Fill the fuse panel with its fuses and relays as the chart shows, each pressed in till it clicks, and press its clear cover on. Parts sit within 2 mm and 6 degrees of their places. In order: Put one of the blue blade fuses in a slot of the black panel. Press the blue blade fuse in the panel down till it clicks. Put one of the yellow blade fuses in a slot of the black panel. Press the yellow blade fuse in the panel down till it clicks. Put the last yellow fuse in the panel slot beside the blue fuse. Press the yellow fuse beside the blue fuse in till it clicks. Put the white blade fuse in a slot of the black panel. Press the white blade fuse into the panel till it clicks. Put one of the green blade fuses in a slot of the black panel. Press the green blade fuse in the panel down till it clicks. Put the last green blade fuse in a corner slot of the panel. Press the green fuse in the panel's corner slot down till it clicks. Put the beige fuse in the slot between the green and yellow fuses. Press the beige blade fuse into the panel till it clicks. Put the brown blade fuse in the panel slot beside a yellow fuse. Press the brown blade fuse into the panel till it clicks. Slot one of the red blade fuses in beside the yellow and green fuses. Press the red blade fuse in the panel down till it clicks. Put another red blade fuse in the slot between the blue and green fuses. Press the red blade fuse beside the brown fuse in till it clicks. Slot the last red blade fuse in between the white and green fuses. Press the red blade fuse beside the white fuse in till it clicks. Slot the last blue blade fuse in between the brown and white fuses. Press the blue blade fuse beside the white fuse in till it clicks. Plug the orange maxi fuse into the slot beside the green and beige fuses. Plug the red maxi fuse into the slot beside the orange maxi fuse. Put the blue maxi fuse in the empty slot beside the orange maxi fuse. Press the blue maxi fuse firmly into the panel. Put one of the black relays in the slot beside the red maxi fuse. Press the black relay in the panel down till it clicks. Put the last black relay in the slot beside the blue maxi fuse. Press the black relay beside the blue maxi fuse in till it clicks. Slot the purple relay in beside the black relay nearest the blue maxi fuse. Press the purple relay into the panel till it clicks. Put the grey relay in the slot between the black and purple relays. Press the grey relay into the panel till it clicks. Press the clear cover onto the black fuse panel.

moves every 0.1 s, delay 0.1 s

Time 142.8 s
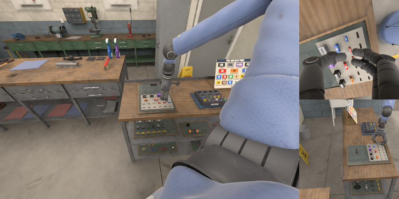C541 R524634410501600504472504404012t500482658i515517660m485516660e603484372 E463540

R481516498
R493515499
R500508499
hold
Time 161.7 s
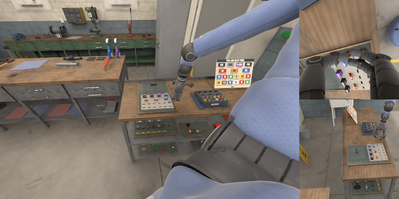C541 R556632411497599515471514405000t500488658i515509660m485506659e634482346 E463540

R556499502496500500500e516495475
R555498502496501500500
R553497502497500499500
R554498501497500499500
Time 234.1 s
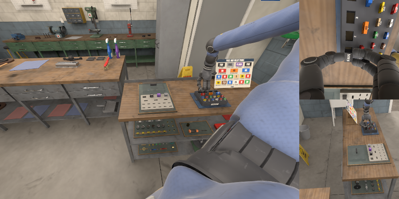C541 R607634440500600496510496401016t500478658i515518660m485517660e639494349 E463540

hold
hold
R499498499
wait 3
R500499497
R501500497500499500500
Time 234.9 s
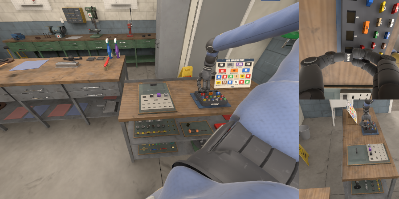C541 R607634440500600496510496401016t500478658i515518660m485517660e639494349 E463540

R501502497
R500503498500499500500
R500503499
R500502499t500506498i500494497m500494497
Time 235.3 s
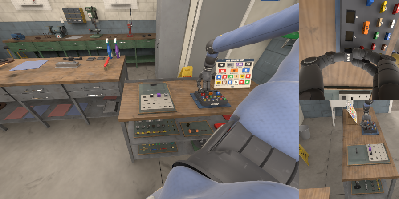C541 R607636439500600496511496401016t500478658i515518660m485517660e639495350 E463540

Rt500502499i500498499m500498499
Rt500499500i500501500m500501500
Rt500498500i500502500m500502500
Rt500497500i500503500m500503500
Rt500496500i500504500m500504500
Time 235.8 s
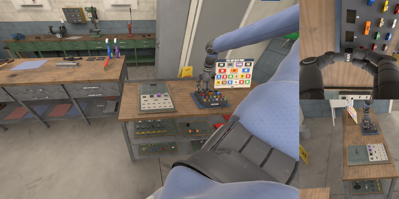C541 R608636439500600496511496401020t500476658i515519660m485519660e639495350 E463540

Rt500493501i500508500m500508500
Rt500496500
hold
hold
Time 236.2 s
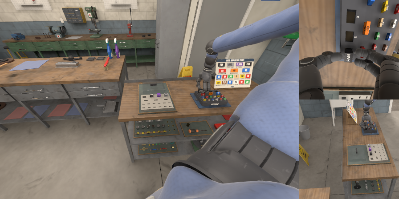C541 R607636439500600496511496401033t500471659i515527660m485527660e639495350 E463540

hold
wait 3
R499488498e496496501
R499479498
R500481494499501500500
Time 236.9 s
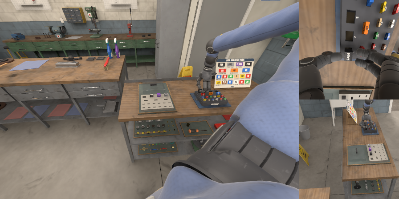C541 R607632439501600496511496401034t500471658i515527660m485527660e638492348 E463540

R500492489497501500500
R501499484497501500500
R501501482497501499500
R501502487
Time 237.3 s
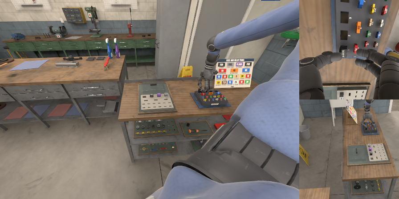C541 R608631434501600492510492401034t500471658i515527660m485527660e638490347 E463540

R500503495
R499505498
R500506499
R500507498
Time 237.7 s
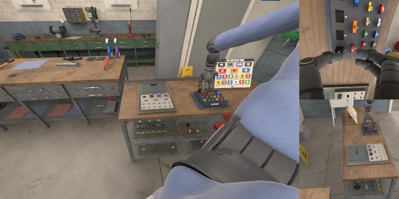C541 R608633433501600492509492401033t500472657i515527660m485527660e638491347 E463540

R500509498t500499502
R500509498t500498503
R500511498t500497504
R500513498t500495505
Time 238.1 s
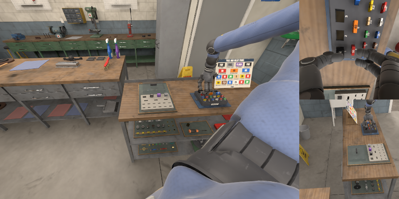C540 R608635434501600493509493401030t500474655i515527660m485527660e639492348 E463540

R500514497t500495506
R501513496t500495507
Rt500494508
R500511495497500500500t500493509
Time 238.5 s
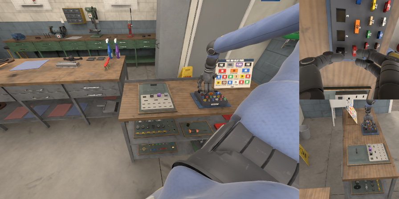C540 R608636434501600494509494401031t500474655i515527660m485527660e640493349 E463540

hold
R500510495t500492509
R500502495t500491510
R497494495t500491510
R487486497t500491508
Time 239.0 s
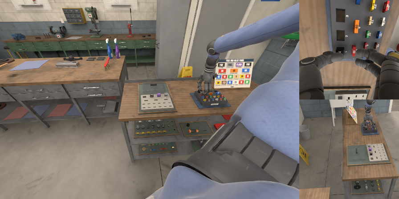C540 R608634434501600494509494401033t500472660i515527660m485527660e639492348 E463540

R473482498t500493505
R460485497499500500500t500500498
R452492497500500500500t500505494
R448497498t500506494
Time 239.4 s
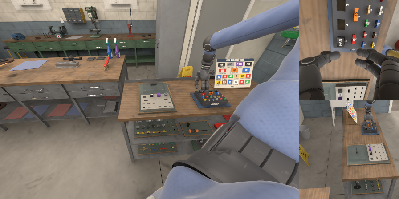C541 R597629432501600492509492401040t500465665i515527660m485527660e636490349 E463540

R446499499501500501500t500504496
R446500498
R446499498
R446499498501500501500e476501524
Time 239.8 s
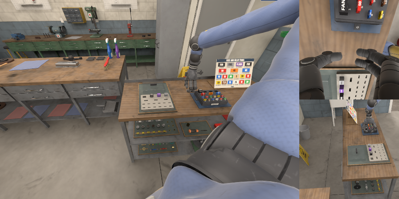C541 R572629432501600493509493401034t500471659i515527660m485527660e628493359 E463540

R446498498e473498523
R446498498e471499523
R446499498501500501500
R446498499
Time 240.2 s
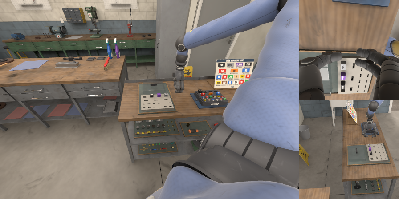C541 R548629431501600494509494401034t500471659i515527660m485527660e614490369 E463540

R446498499501500501500
R446498499
R447498499501500501500
R448498499502499502500
